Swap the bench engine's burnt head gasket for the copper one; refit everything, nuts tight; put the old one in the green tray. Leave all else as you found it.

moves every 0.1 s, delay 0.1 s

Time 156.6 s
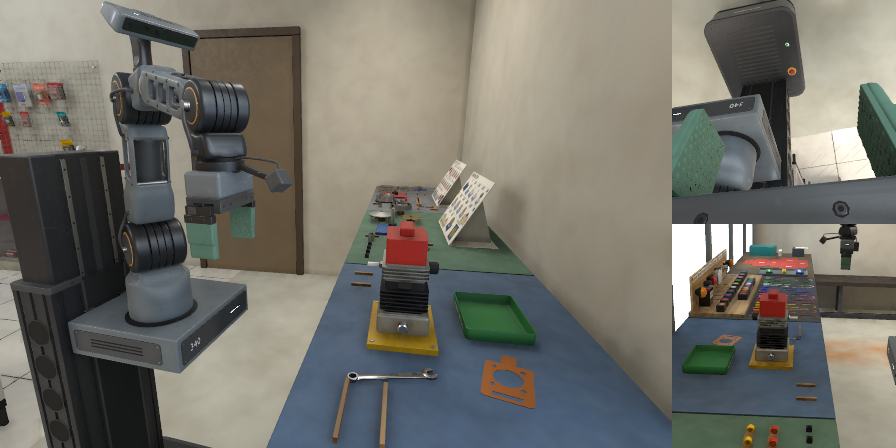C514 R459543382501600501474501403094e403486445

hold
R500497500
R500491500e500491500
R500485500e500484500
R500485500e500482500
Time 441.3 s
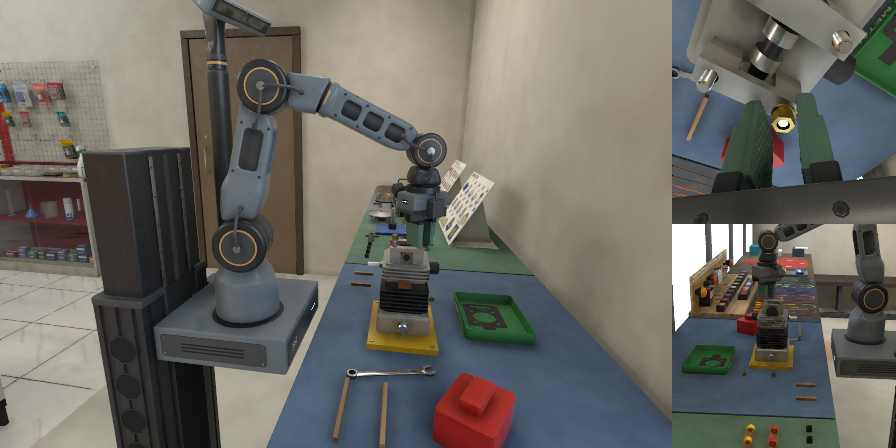C514 R546560440500600500573500568020e466480441

hold
hold
hold
hold
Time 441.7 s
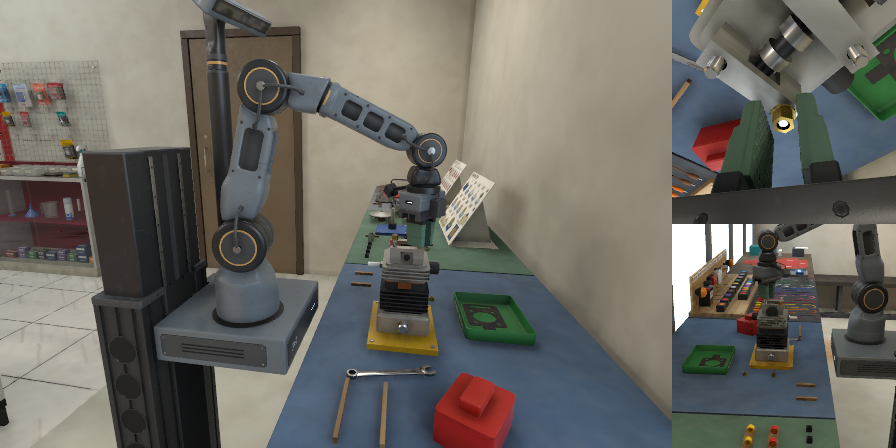C514 R546560440500600500572500569015e466480441

hold
hold
hold
R500500500500504500500
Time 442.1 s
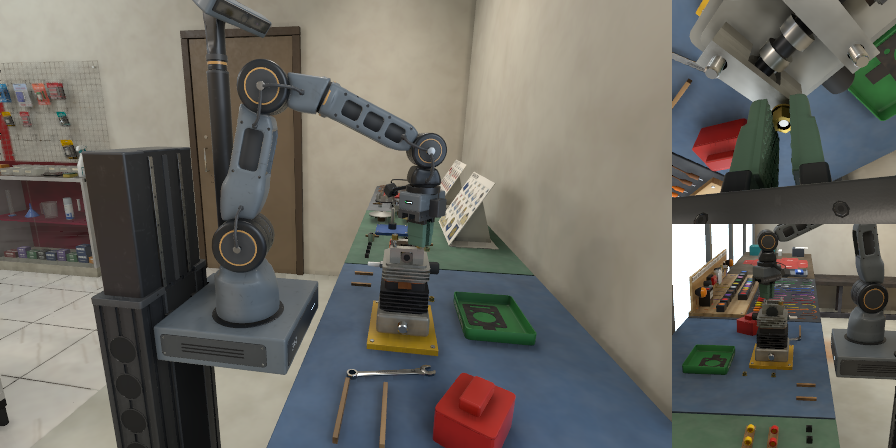C514 R546560440500600500573500569012e466480441

R500500500500524500500
R500500500500546500500
R500500500500557500500
R501500500500559499500
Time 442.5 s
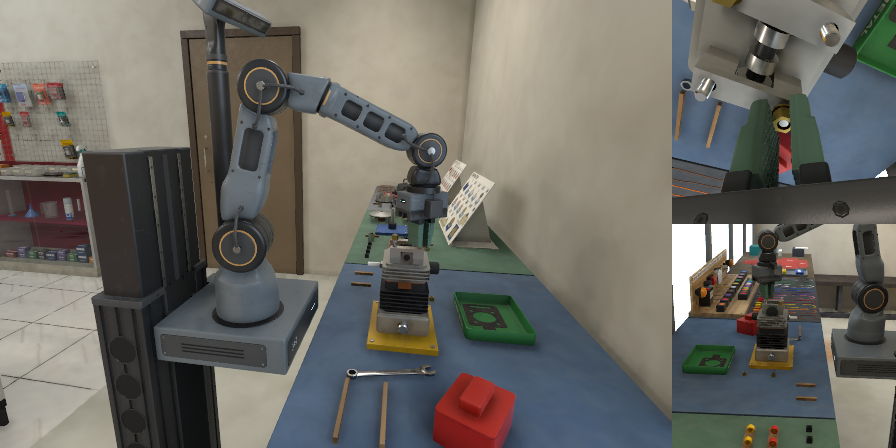C514 R545560440500600500600500510012e466480441

R501500500500559499500
R501500500500559499500
R501500500500560500500
R501500500500560500500
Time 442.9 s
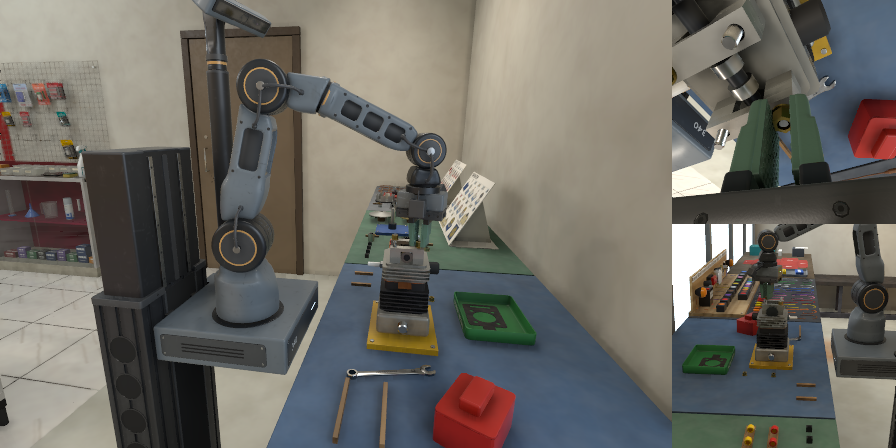C514 R545560440500600501578501438012e466480441

R501500500499559499500
R501500500499559499500
R502500500500559499500
R502500500500559499500
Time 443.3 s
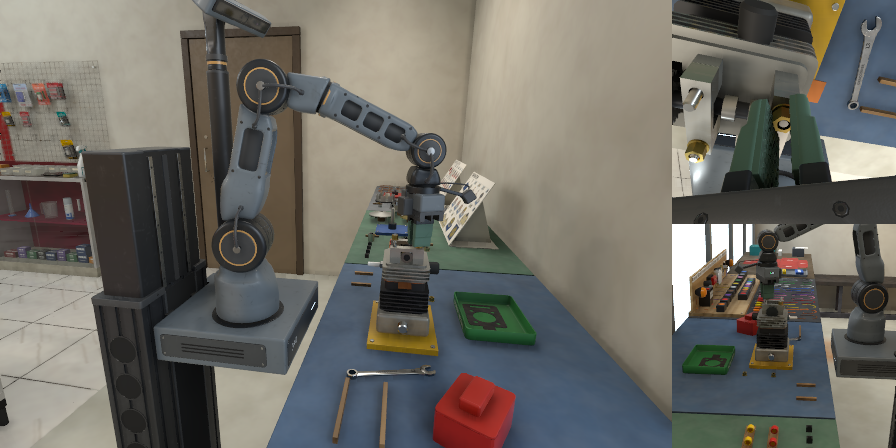C514 R545560440500600500503500400012e466480441

R502500500500559499500
R502500499500560499500
R502500499499560499500
R502500499499559499500
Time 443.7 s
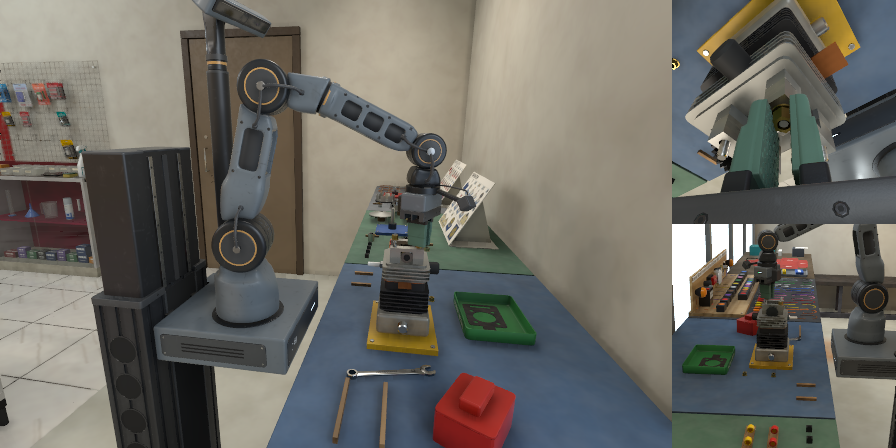C514 R545560440500600500425500434012e466480441

R501500499500559499500
R501500499500559499500
R501500499499559499500
R501500499499559499500
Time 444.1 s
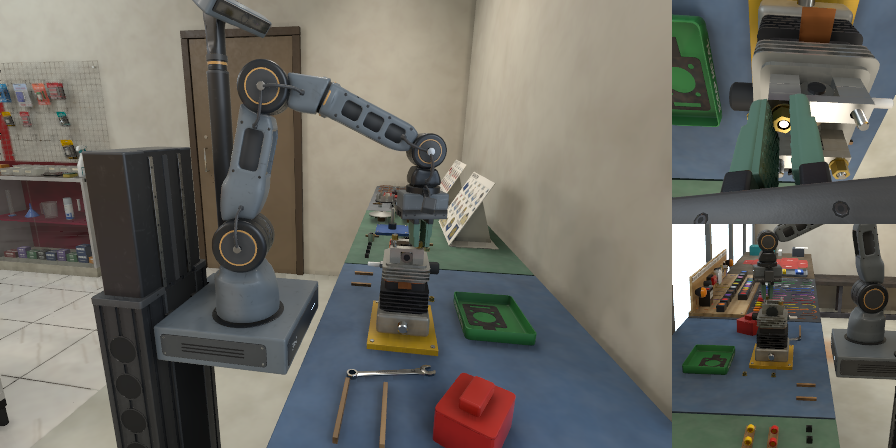C514 R545560441500600500403500525012e466480441

R501500499500560499500
R501500499500560499500
R500500499500559499500
R500500499500555500500
